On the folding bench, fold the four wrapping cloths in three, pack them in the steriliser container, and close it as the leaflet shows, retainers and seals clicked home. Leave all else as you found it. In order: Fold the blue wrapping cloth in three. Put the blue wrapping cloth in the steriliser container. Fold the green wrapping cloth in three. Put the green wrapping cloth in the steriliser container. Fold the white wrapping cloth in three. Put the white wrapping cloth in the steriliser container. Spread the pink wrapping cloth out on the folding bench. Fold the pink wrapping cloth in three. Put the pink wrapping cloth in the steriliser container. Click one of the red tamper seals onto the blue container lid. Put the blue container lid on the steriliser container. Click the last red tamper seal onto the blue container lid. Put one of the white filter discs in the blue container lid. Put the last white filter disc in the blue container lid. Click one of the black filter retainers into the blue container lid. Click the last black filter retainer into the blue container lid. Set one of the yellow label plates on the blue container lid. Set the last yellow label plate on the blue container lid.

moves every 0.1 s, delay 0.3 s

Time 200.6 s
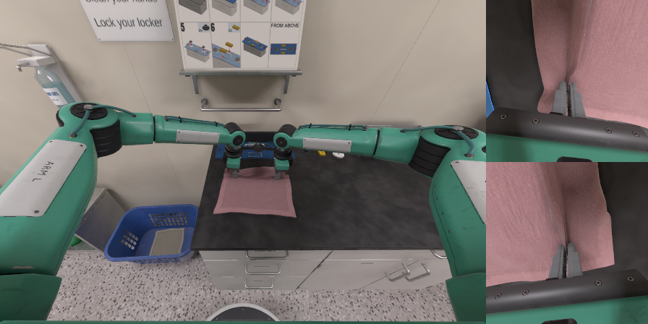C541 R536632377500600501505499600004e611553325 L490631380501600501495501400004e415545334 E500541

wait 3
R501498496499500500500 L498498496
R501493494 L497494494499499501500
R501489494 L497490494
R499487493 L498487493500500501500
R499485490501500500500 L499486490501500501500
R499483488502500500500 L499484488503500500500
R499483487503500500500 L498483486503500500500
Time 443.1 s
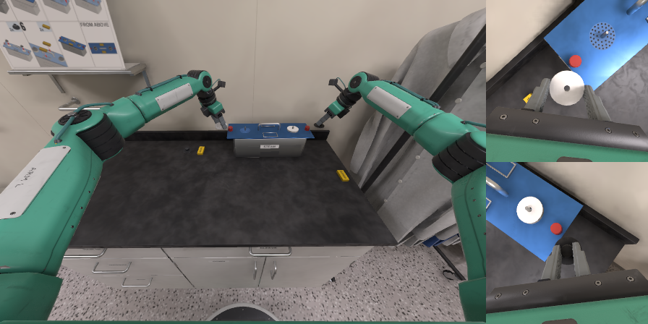C541 R584591429467588533570500571018e620553319 L476591427526594521564499423055e416548334 E500541

R461500504e479498512 L535501505
R463500505e477499513 L533502505
R472503503 L523504503
R482507501 L513507500
R487508500 L508508499
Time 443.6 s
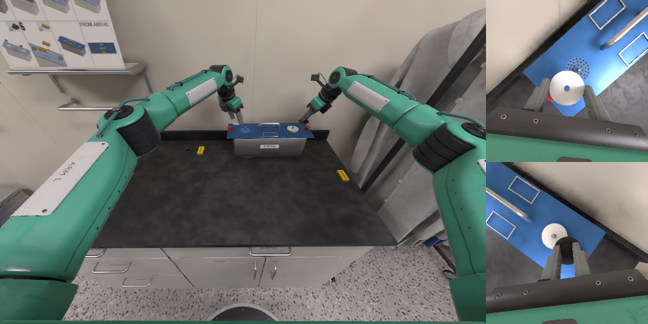C541 R565589432467589533570500571018e611551324 L495590431526594521564499423055e439548336 E500541

R488508499 L507508498501500500500
R492505499 L504505498
hold
hold
hold
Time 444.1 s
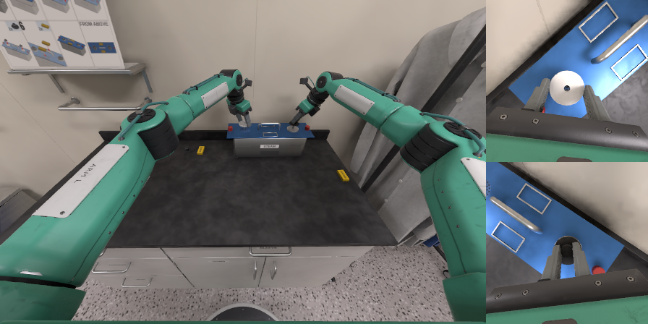C541 R559593433467588533570500571018e608552326 L501593432526594522564500423055e445550336 E500541

R499498498
hold
L498499497
hold
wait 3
L499501497
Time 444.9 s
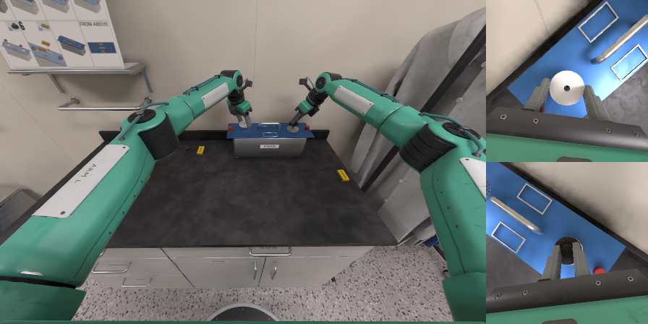C541 R559593433467588533570500571018e608552326 L501594432526594522564500423055e445550336 E500541

L500503496
L500504496
L499504497
L498504498
L499505498
L499505497
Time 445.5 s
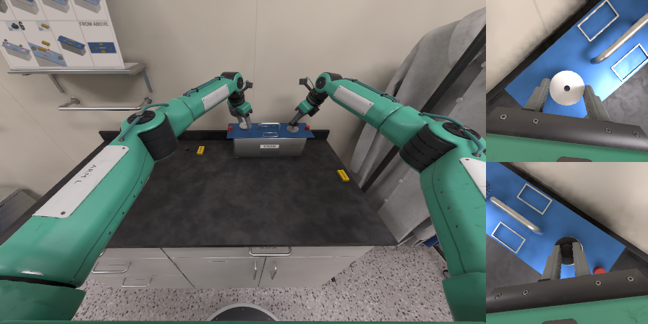C541 R559593433467588533570500571018e608552326 L501595431526594522564500423055e444551336 E500541

L499505497
L498504498
L498504498500500500497
L499503497e507500500
L499503497
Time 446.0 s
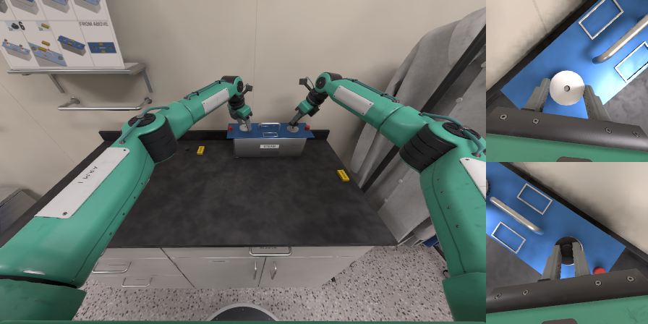C541 R559593433467588533570500571018e608552326 L501599431526594522564500423055e444553336 E500541

L498502498
L498502498
L499502498
L499504498
L499499498
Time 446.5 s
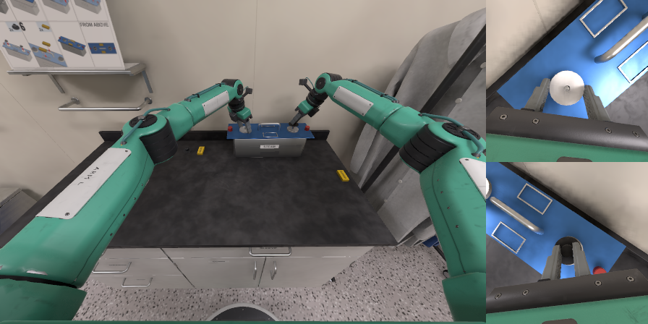C541 R559593433467588533570500571018e608553326 L501601432526594522564500423055e444553336 E500541

hold
hold
hold
hold
hold
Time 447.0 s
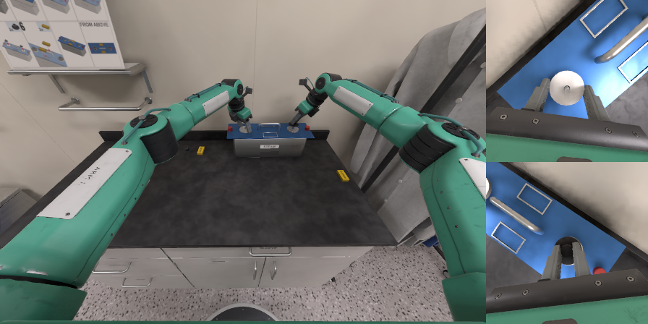C541 R559593433467588533570500571018e608553326 L501601432526594522564500423055e444553336 E500541

hold
hold
L498499497500500500511
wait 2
L499499498
L499495498
L497486496
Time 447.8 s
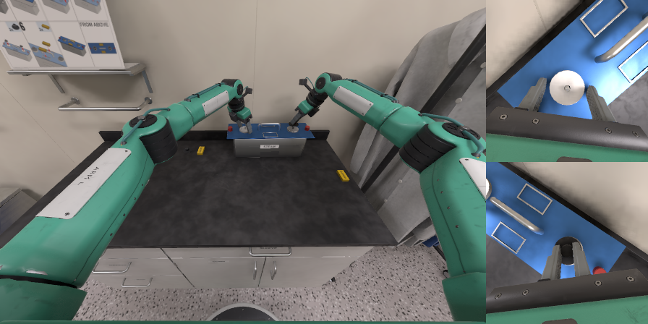C541 R559593433467588533570500571018e608553326 L501601431526594522564500424066e444553336 E500541

L496478495
L495474495
L496478496
L498488497
hold
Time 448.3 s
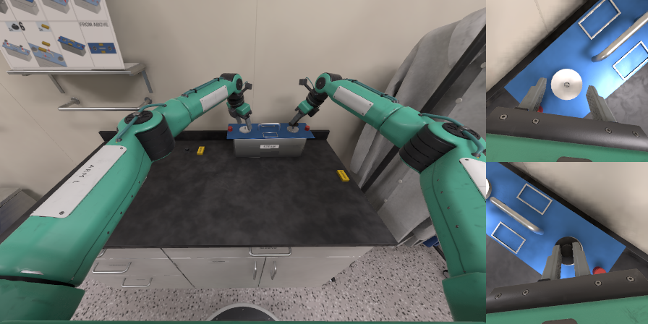C541 R559593433467588533570500571018e608553326 L500593431526594522564500423066e442549336 E500541

hold
hold
L484498496501500500497
L470496493
L462496493500500499497e464498499
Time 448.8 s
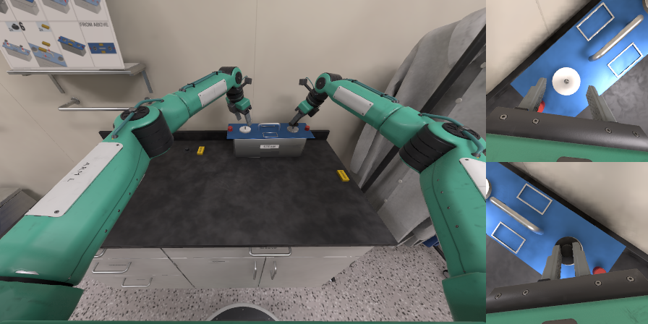C541 R559593433467588533570500571018e608553326 L500590430526594522564500423066e442548336 E500541

L463496493
L465496493500500500497
L466497493
L465504494500500500497
L462510495
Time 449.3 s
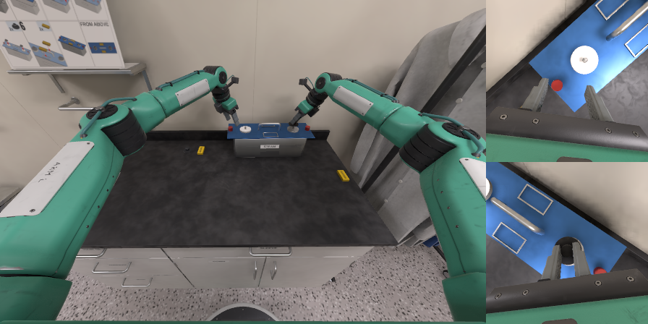C541 R559593433467588533570500571018e608553326 L483589428526594523564500424057e422547335 E500541

L461514496500500500497
L461514497e476508493
L462513497500500500497e480507495
L462513496e480509494
L463514496499500500497e483510494
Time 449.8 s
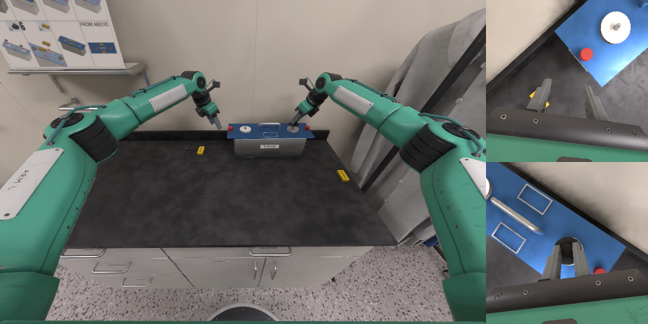C541 R559593433467589533570500571018e608553326 L463594426526594523564501423051e405551331 E500541

L462514497e483510492
L464515497500500500497e485512494
L465517498e488511495
L465518499e489510495
L465519499
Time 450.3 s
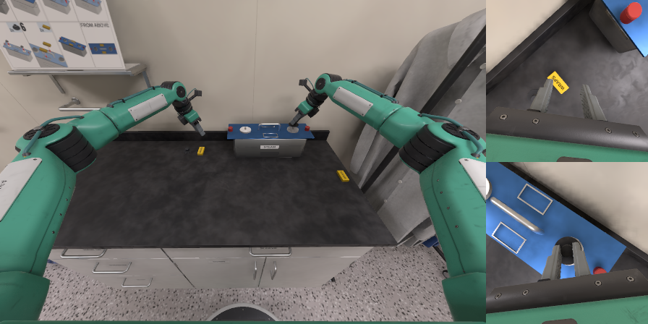C541 R559594433467588533570500571018e608553326 L443603424526594522565500424042e393556326 E500541

L466518498
L467519499
L477525502
L488530504
L497520502
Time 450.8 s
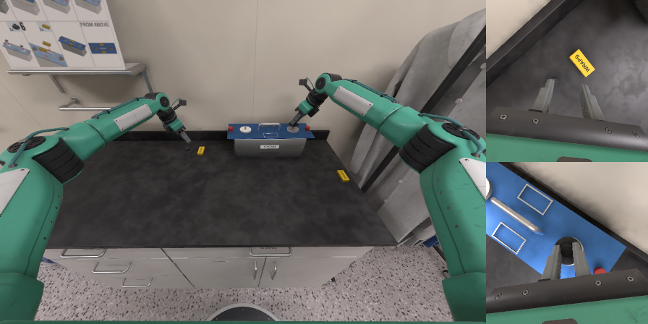C541 R559593433467588533570500571018e608553326 L425613424526594522565500424042e385561322 E500541

L499506500
hold
hold
hold
hold
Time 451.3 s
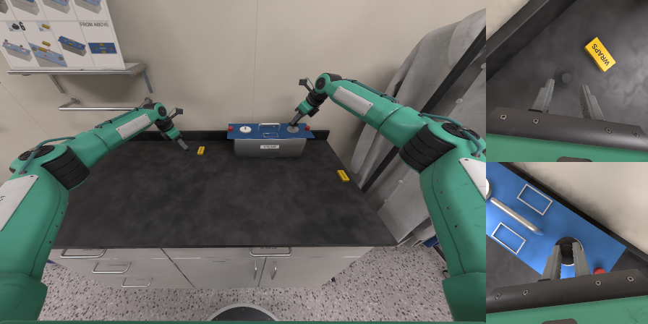C541 R559593433467589533570500571018e608553326 L421622426526594522565500424042e386566322 E500541

L501499499
L502498500
hold
hold
hold
R500500498
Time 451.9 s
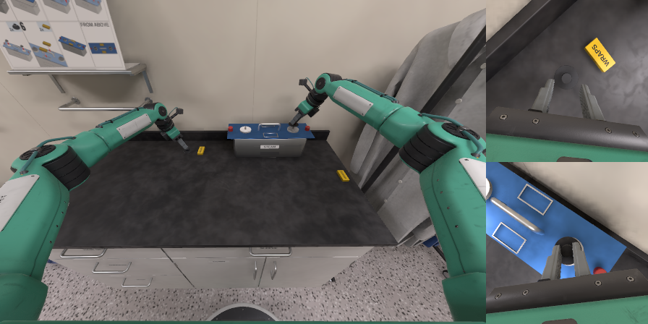C541 R559593433467589533570500571018e608553326 L422622426526594522565500424042e387566323 E500541

R501501497
R502503497
R501504498
R500504499
R500503499
R500503498
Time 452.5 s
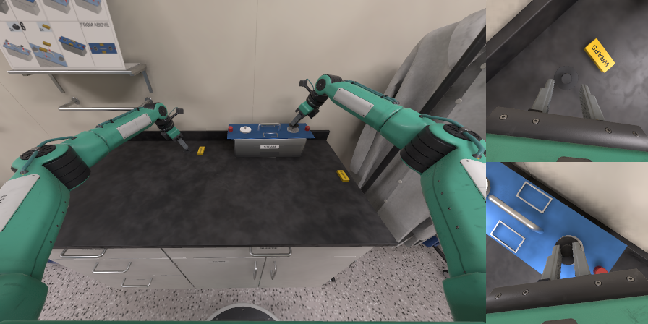C541 R559595432467589533570500571018e609554326 L422622426526594522565500424042e387566323 E500541

R500503498
R500504499
R500504499
R500504498
R501503498
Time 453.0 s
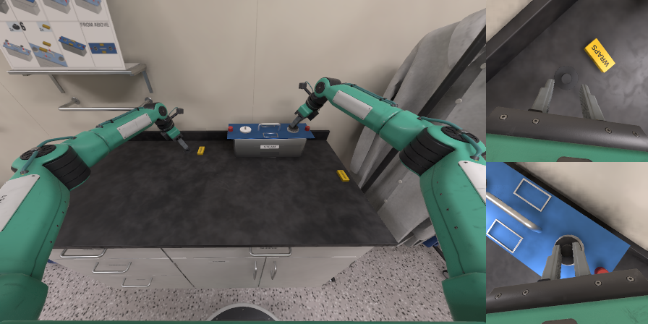C541 R559597432467589533570500571018e609555326 L422622426526594522565500424042e387566323 E500541

R501503499
R500505499
R500499499
hold
hold
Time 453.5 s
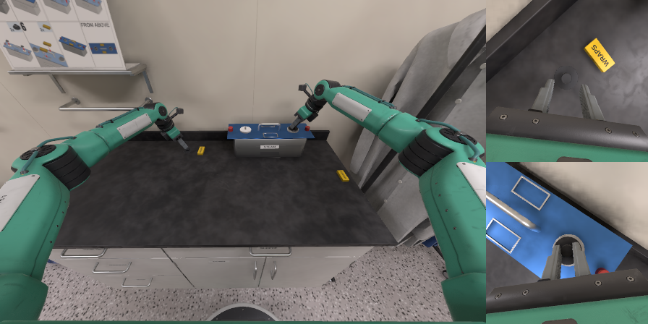C541 R559599433467588533571500571018e609556326 L422622427526594523565500424042e387566323 E500541

hold
hold
hold
R501500498
R501502498
R500505499
